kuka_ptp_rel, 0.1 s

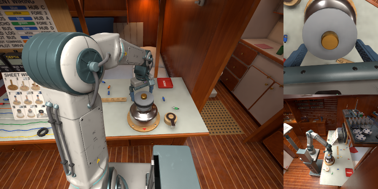R joints 84 13 -26 107 7 61 -56, -67 -423 191, 0 -1 -100, 83 55 0, 109. Torso joints 556. Base. Head -89 43. Camera -75 67 653, 2 -73 -68, -100 -2 0

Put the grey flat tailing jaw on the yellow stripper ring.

PTP_REL {A1 0.00, A2 0.01, A3 0.01, A4 0.02, A5 0.03, A6 -0.13, A7 -0.03}
GRIP(110.0)
